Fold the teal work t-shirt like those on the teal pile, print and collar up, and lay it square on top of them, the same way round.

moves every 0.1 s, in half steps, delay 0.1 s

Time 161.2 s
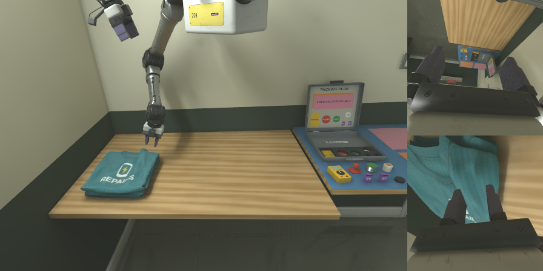C528 R426650517470595502595530492036e432555580 L431519494534594497508500600094e459474427

hold
R492498502500500500497
R486496503500500502494
R480494504501500504500
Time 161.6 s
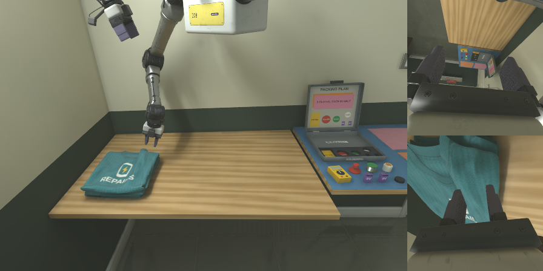C528 R425649517470595502595530492036e431555580 L431519494534594497508500600094e459474427

R480494504501500504491
R476496503499500504500
R472496504499500506495
R471498506501500506500
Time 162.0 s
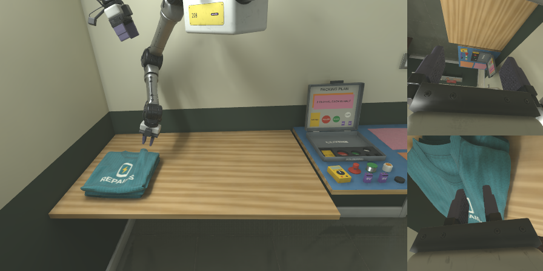C528 R420648518467594502594533492023e430554581 L431519494534594497508500600094e459474427

R469498506501500506495
R467498507501500506500
R467498507500500508496
R462500506500500508500
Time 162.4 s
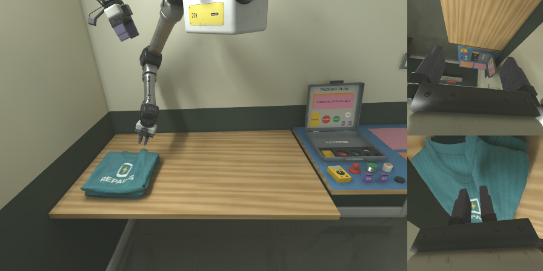C528 R414648519463593503593537493014e429553581 L431519494534594497508500600094e459474427

R459504508500502510495e489494494
R455506509500502510500
R455510511502500510500
R459516510502500510500
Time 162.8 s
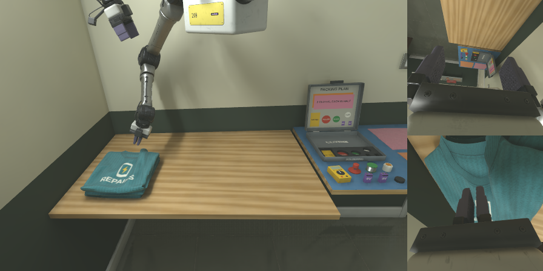C528 R405649521457590503590543492008e427552580 L431519494534594497508500600094e459474427

R463518508502500510500
R470524504
R478528502498500502503
R484536501498500500503
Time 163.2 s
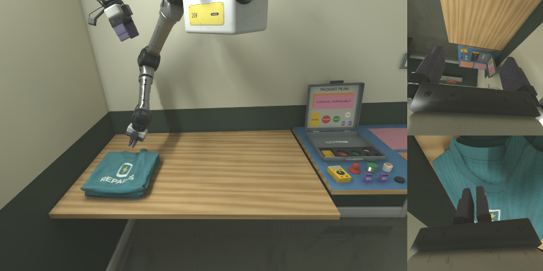C528 R398653522452588504587548493008e427554577 L431519494534594497508500600094e459474427

R492542502500500500503
R502542500500500500503
R514538497500500500497
R522524500
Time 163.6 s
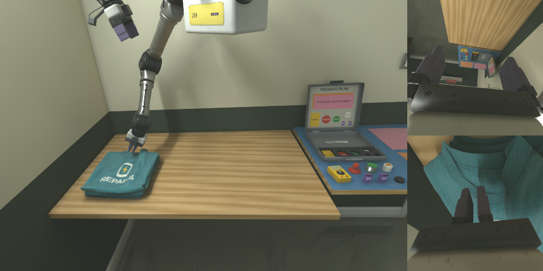C528 R397662523452588504587548492011e430557572 L431519494534594497508500600094e459474427

R526512497
R526502499
R528502496
R530500498
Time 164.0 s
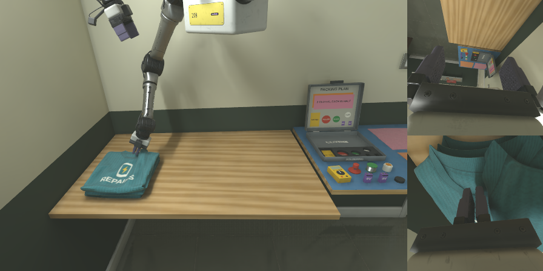C528 R402664522452588504587548492007e433560571 L431519494534594497508500600094e459474427

R530500498
R528500498
R526500499
R524500497
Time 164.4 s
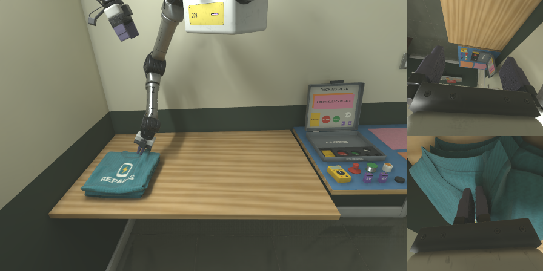C528 R408664522452588504587548492007e435560572 L431519494534594497508500600094e459474427

R520500498
R512500500
hold
hold
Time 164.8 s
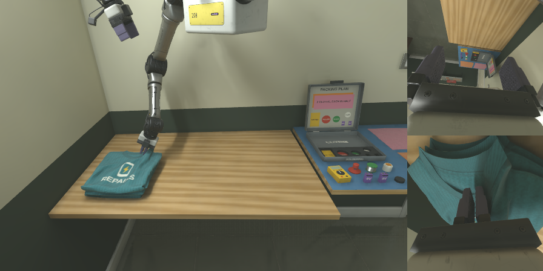C528 R411664521452588504587548492007e436561572 L431519494534594497508500600094e459474427

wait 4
R500490500
R500478500
R498466500e479482518
R496462499
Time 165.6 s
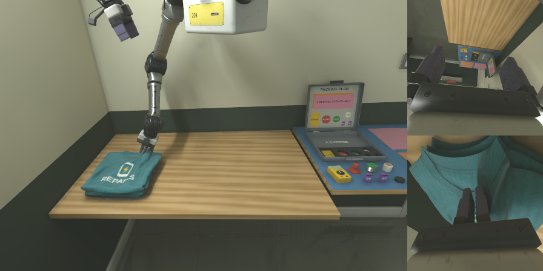C528 R411662521452588504587548492007e436560574 L431519494534594497508500600094e459474426

R494464499
R500470500500500500511
R513474495
R529474490500500498522
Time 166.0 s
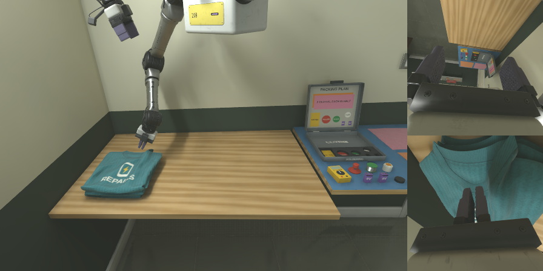C528 R411655521452588504587548492007e432557578 L431519494534594497508500600094e459474427

R536474487499500496500
R538476488501500496526
R538476486
R540476486500500498518
